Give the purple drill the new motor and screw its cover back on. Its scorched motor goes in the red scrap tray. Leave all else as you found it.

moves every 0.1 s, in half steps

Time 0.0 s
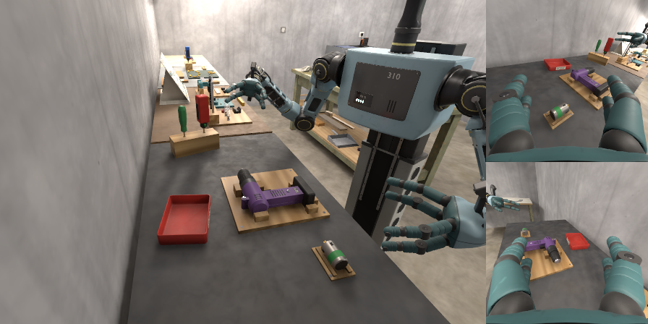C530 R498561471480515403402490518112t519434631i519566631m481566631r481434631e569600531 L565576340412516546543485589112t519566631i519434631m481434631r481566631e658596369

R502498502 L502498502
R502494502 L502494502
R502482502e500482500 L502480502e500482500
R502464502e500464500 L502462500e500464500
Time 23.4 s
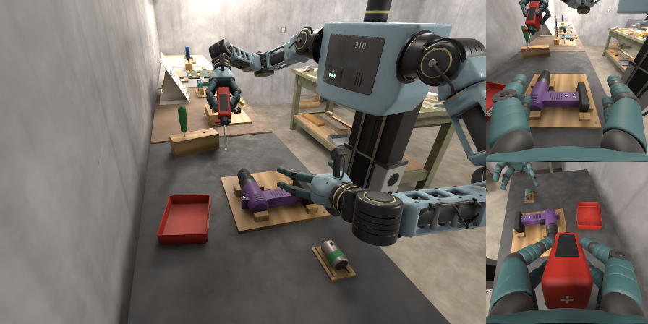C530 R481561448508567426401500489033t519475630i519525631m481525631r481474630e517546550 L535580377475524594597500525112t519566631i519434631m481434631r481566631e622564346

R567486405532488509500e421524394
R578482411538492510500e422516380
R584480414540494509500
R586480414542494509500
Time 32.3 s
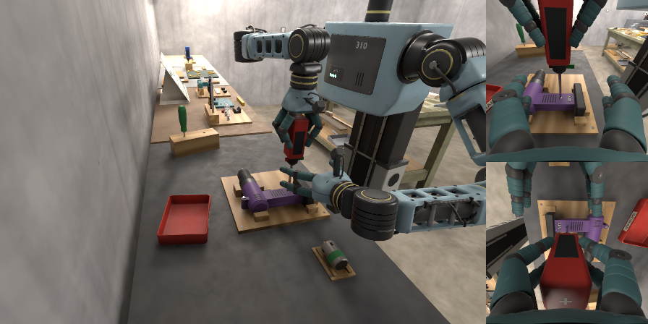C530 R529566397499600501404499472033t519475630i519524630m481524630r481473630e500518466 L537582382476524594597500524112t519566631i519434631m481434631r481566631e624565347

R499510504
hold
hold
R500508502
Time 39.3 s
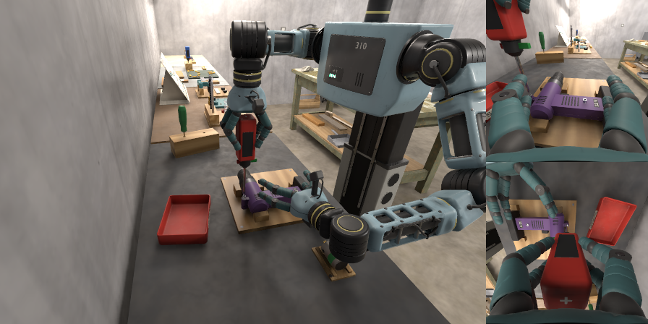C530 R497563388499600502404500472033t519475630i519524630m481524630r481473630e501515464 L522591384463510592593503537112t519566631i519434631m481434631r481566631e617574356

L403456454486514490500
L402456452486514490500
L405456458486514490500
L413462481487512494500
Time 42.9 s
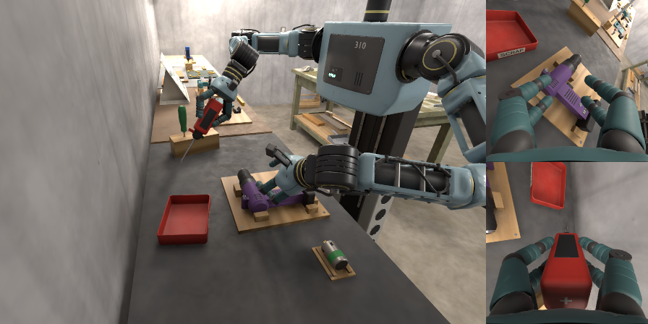C530 R468566434449577461420441488033t519475630i519524630m481524630r481473630e496521532 L515586380462559571551450570050t519534631i519468631m481467631r481533631e612559340

L531504515493474463500
L531504517493476463500
R503496504 L532504519494476465500
L532504519494474465500
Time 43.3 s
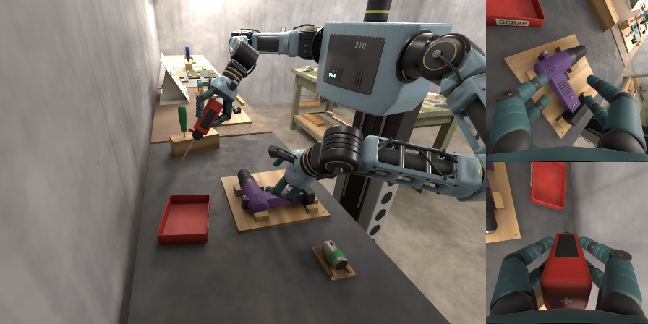C530 R468566434449577461420441488033t519475630i519524630m481524630r481473630e496521532 L520587383466570563527444578055t519536631i519464631m481464631r481536631e614555337

L531506517494474465500
L531504517494474465500
L531504517494474465500
L531504517493474463500
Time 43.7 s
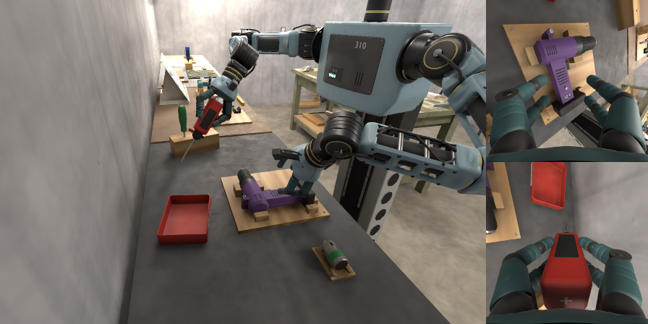C530 R468566434449577461420441488033t519475630i519524630m481524630r481473630e496521532 L526588386473579554501444583055t519536631i519464631m481464631r481536631e614552336

L531506517495474462500
L529504517494476467500
L520504511496484476500
hold
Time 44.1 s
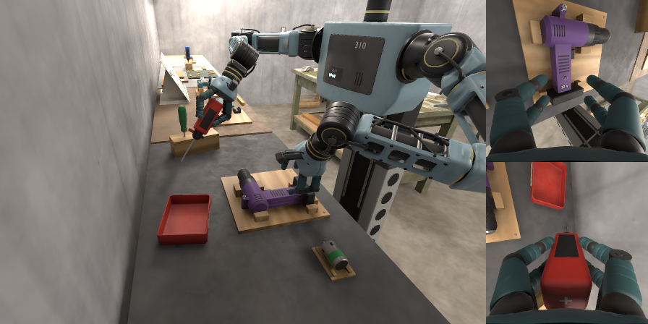C530 R468566434449577461420441488033t519475630i519524630m481524630r481473630e496521532 L530589388482585549479448583055t519536631i519464631m481464631r481536631e612553336

hold
hold
L502498502
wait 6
R502496500 L504500499
R502496500498500500500
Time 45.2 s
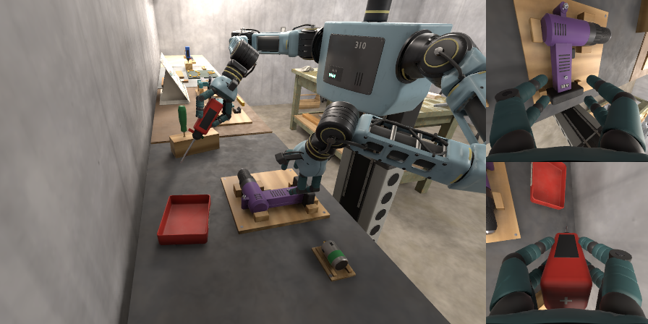C530 R468566434449577461420441488033t519475630i519524630m481524630r481473630e496521532 L530589388482585549479448583055t519536631i519464631m481464631r481536631e612552336

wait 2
R502498502
hold
L503500504498500498500
L500508510487500494500
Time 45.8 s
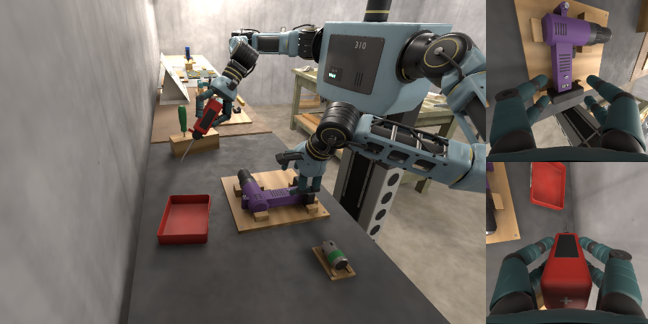C530 R468566434449576461420441489033t519475630i519524630m481524630r481473630e496521532 L530590388483586548479449584055t519536631i519464631m481464631r481536631e610553336

L496518521474500490500
L490524526463500488500
L489526528459500487500
L491526528459500487500
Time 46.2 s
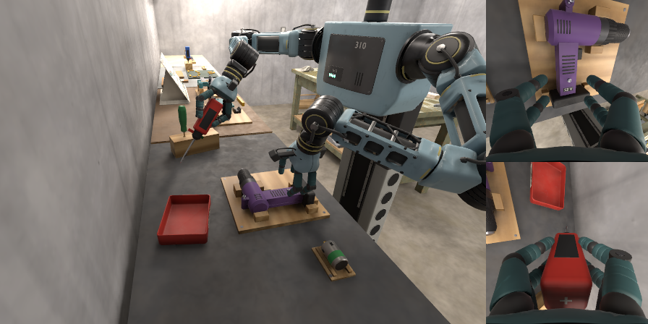C530 R468566434449577461420441489033t519475630i519524630m481524630r481473630e496521532 L529594391489594532476467591055t519536631i519464631m481464631r481536631e601557339

L491528528459500487500
L493528528461500487500
L492528526465502488500i500501500m500501500r500499500
L495530519474502492500t500495499i500508499m500508499r500492499
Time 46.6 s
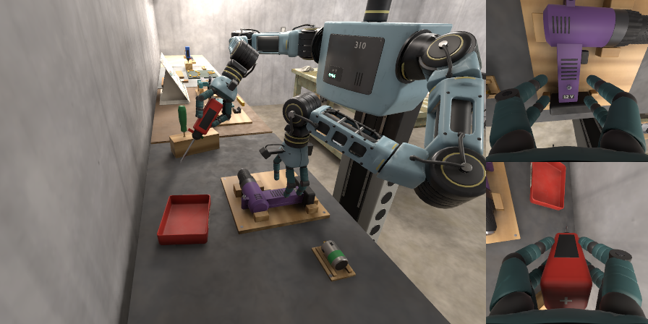C530 R468566434449576461420441489033t519475630i519524630m481524630r481473630e496521532 L527599396498600508475492596055t519536631i519464631m481464631r481536631e588561345

L498534513483500495500t500497500i500503500m500503500r500497500
L503540506t500492499i500511498m500511498r500489498
L504540501t500500501i500499500m500499500r500501500
L504526499
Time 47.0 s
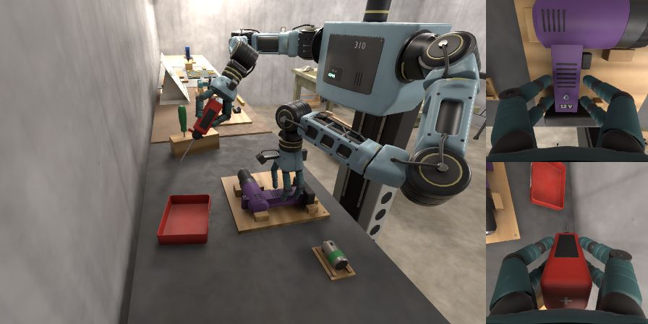C530 R468566434449576461420441489033t519475630i519524630m481524630r481473630e496521532 L527606397500600500475500597042t519530631i519472630m481472630r481528630e585563348

L502512500i500495501
hold
hold
Lt500493499i500506500m500506500r500494500
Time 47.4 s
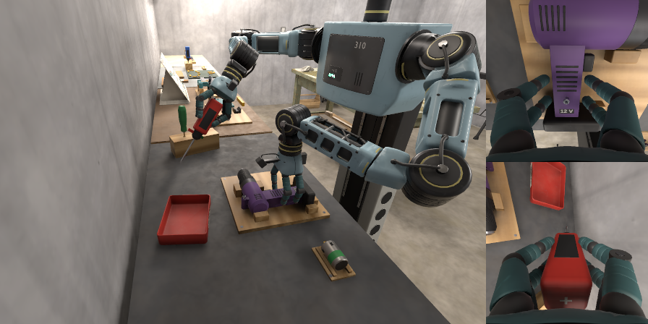C530 R468566434449576461420441489033t519475630i519524630m481524630r481473630e496521532 L527608397500600500475500597049t519532632i519467631m481468631r481532631e585563349

Lt500497499i500504500m500504500r500496500
Lt500488497i500518496m500518496r500482496
Lt500495500i500505500m500505500r500495500
Lt500500501i500501500m500501500r500499500
Lt500490497i500517495m500517495r500483495
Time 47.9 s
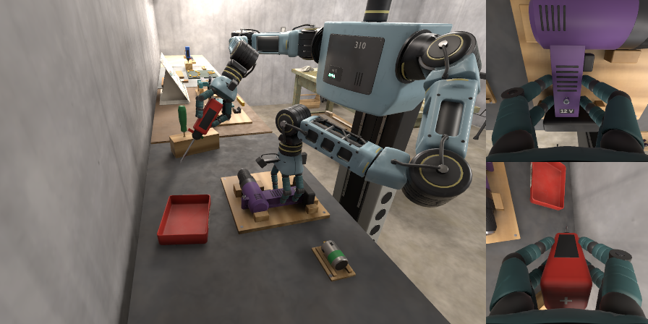C530 R468566434449576461420441489033t519475630i519524630m481524630r481473630e496521532 L527608397500600500475500597037t519527631i519473631m481473631r481527631e585563349

Lt500479492i500533486m500533486r500467486
Lt500472488i500541479m500541479r500459479
Lt500474489
Lm500540479
Li500540479
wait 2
L502496500
L502494500
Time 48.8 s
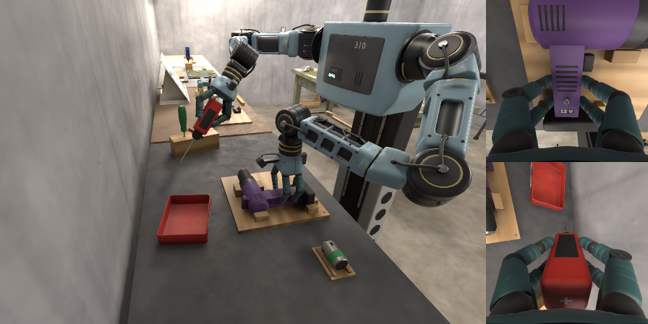C530 R468566434449576461420441489033t519475630i519524630m481524630r481473630e496521532 L527608397500600501475500597033t519524630i519475630m481475630r481524630e585563349

L502486500
L502476500
L502464500
L502454500e484484493
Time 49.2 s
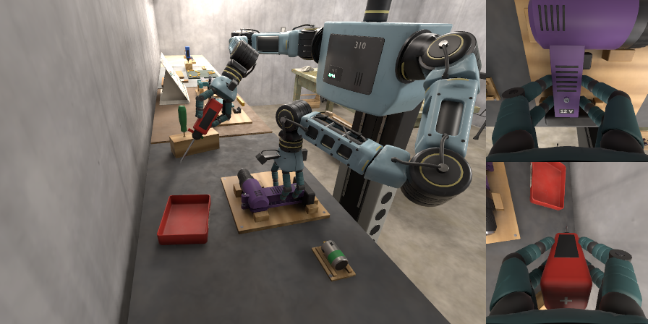C530 R468566434449576461420441489033t519475630i519524630m481524630r481473630e496521532 L527604397500600501475499597033t519524630i519475630m481475630r481524630e584563348

L502448500
L499450494498502500500
L483472462
L465496425
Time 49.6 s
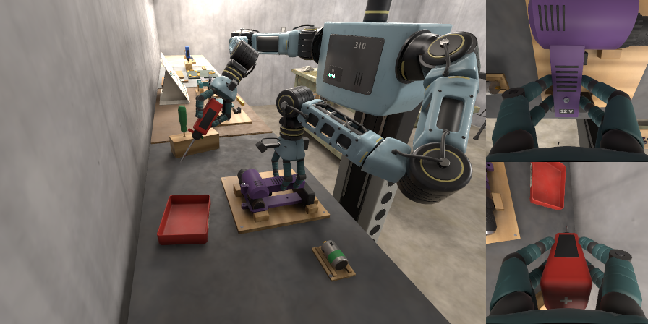C530 R468566434449576461420441489033t519475630i519524630m481524630r481473630e496521532 L525596395500600500475500597033t519524630i519475630m481475630r481524630e582560347

L452514399
L448520389
L448522389
L448520389
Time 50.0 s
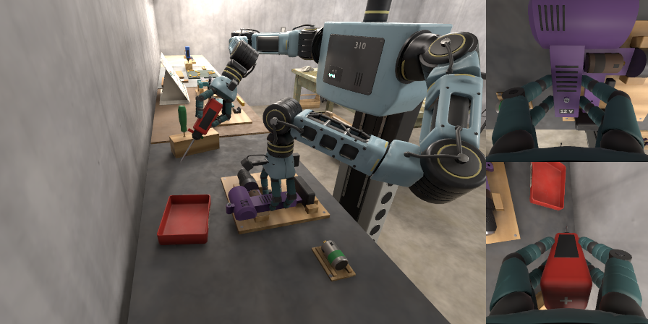C530 R468566434449576461420441489033t519475630i519524630m481524630r481473630e496521532 L516600376501600500475500597033t519524630i519475630m481475630r481524630e584556343

L446520390
L446520390
L446520390
L449520393
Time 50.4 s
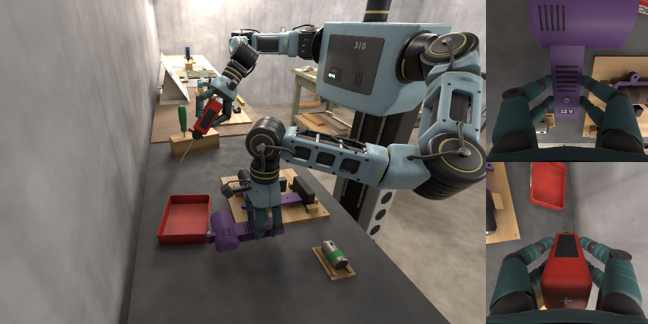C530 R468566434449576461420441489033t519475630i519524630m481524630r481473630e496521532 L506604356501600501475500597033t519524630i519475630m481475630r481524630e581553342

L460524414
L473530440
L486534468498500502500
L496538489e491502508
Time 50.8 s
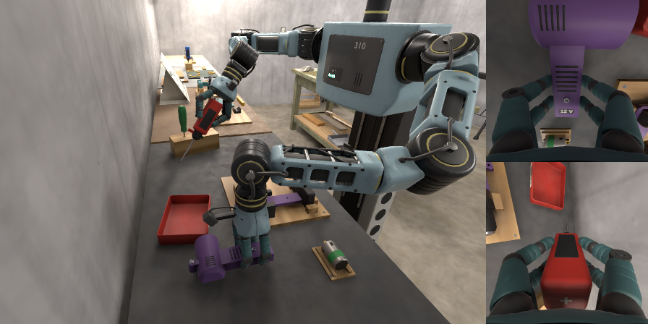C530 R468566434449577461420441489033t519475630i519524630m481524630r481473630e496521532 L500609343501600501475500597033t519524630i519475630m481475630r481524630e576552344

L502540500
L502538502
L502526502
hold
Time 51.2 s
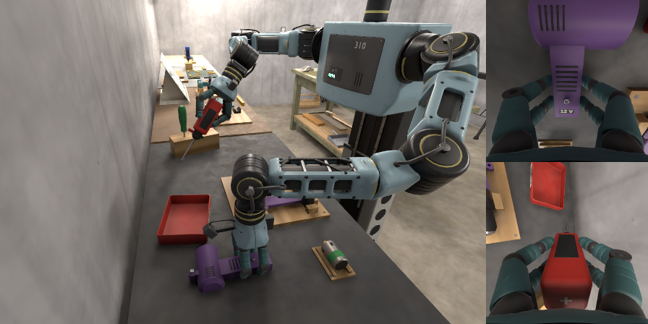C530 R468566434449576461420441489033t519475630i519524630m481524630r481473630e496521532 L499616343501600500475500597033t519524630i519475630m481475630r481524630e576553345

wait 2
Lt500487496i500522492m500522492r500478492
Lt500499500i500500499m500501500r500501500
Lt500502500i500498500m500498500r500502500
Lt500504500i500496500m500496500r500504500
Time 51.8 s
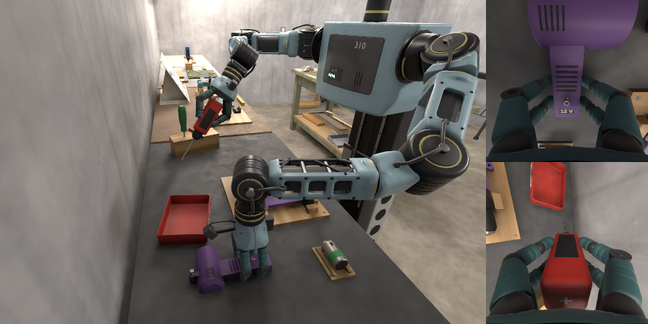C530 R468566434449576461420441489033t519475630i519524630m481524630r481473630e496521532 L499616343500600500475500597037t519526630i519473630m481473631r481526631e576553345

hold
hold
Lt500502500i500498500m500498500r500502500
Lr500502500
L502482502t500502501
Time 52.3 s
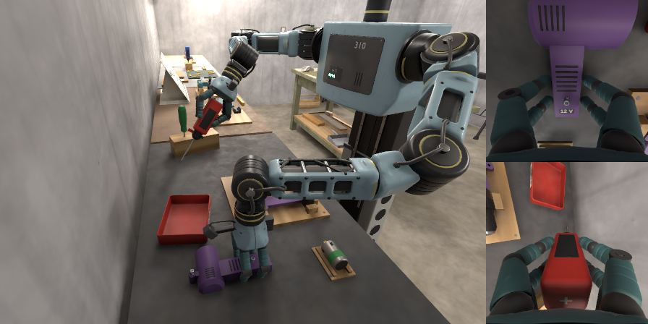C530 R468566434449576461420441489033t519475630i519524630m481524630r481473630e496521532 L499616343500600500475500597044t519530630i519470630m481470631r481530630e576553345

L503454504
L506440511495508505500t500499501i500503500m500503500r500497500
L512448522490518512500t500493499i500511498m500511498r500489498
L516466534487528517500t500497500i500505500m500505500r500495500
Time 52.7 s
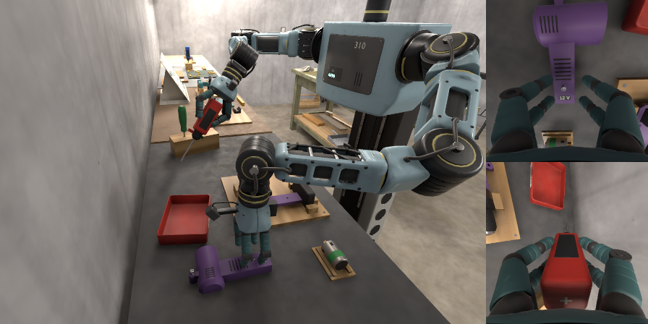C530 R468566434449577461420441489033t519475630i519524630m481524630r481473630e496521532 L500607346495600496482503598036t519527630i519475630m481475630r481525630e579551343

L517478538485534519500t500500501i500498501m500498501r500502501
L517484540483536519500m500495501
L517486542483536519500t500502500i500496501
L517486542483536519500
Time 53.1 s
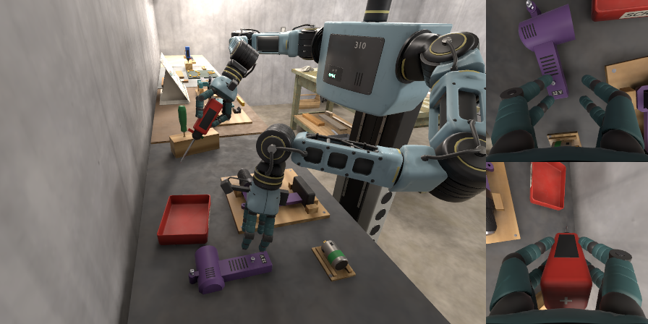C530 R468566434449576461420441489033t519475630i519524630m481524630r481473630e496521532 L503604353481598488503513599041t519529631i519471631m481472631r481529631e586552339

L517486542483536519500
L517486542483536521500
L517486540483536521500
L519486539483534519500e530490487
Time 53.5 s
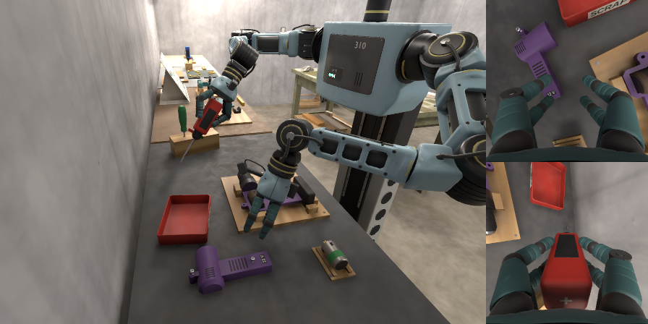C530 R468566434449576461420441489033t519475630i519524630m481524630r481473630e496521532 L505602360466592483523525594042t519529631i519471631m481471631r481529631e593552337

L517486540483534519500
L517486540483536519500
L517486540483536519500
L517486540485536519500
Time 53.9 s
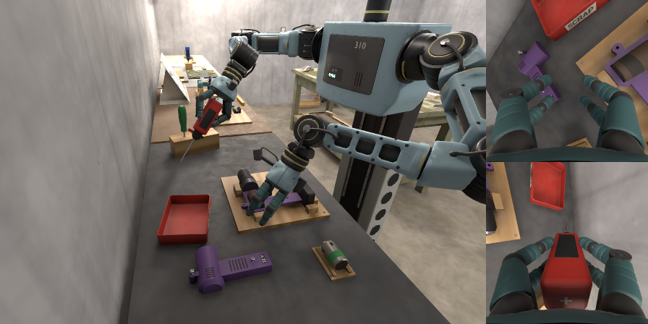C530 R468566434449576461420441489033t519475630i519524630m481524630r481473630e496521532 L508599368449584483540541582042t519529631i519471631m481471631r481529631e600550335

L517486540489538516500
L517486538490538512500
L516486536494538509500
L514488534497540505500
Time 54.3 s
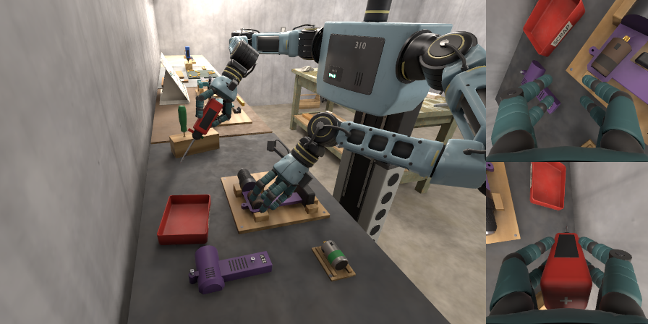C530 R468566434449576461420441489033t519475630i519524630m481524630r481473630e496521532 L510596374441580491554547570042t519530631i519471631m481471631r481529631e603548334

L514488532500540502500
L512486532502540498500
L512486532505542495500
L511486530507542493500
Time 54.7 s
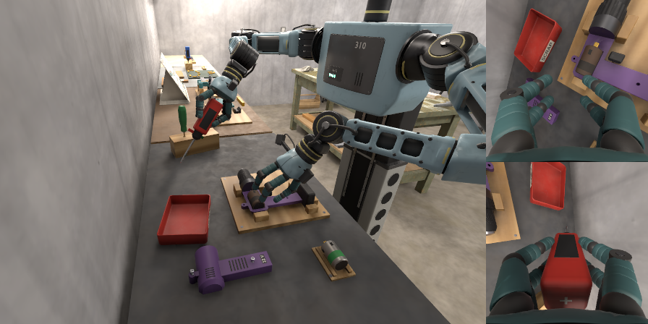C530 R468566434449576461420441489033t519475630i519524630m481524630r481473630e496521532 L512594380442581507571545554042t519530631i519471631m481471631r481529631e606545332

L511486530508542490500
L511486530508542488500
L509486531508542486500
L508488525506536491500
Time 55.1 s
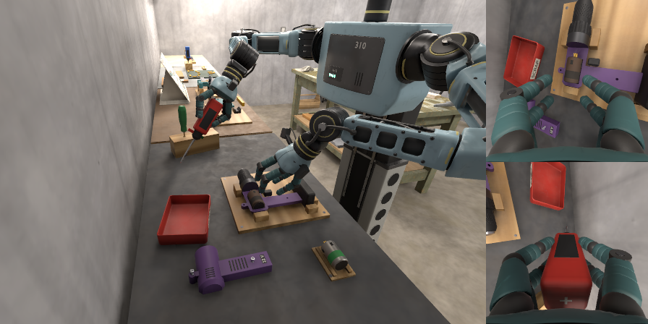C530 R468566434449576461420441489033t519475630i519524630m481524630r481473630e496521532 L514592386454585526587537534042t519530631i519471631m481471631r481529631e604542331

L505492515
L503496508502508498500
hold
hold
hold
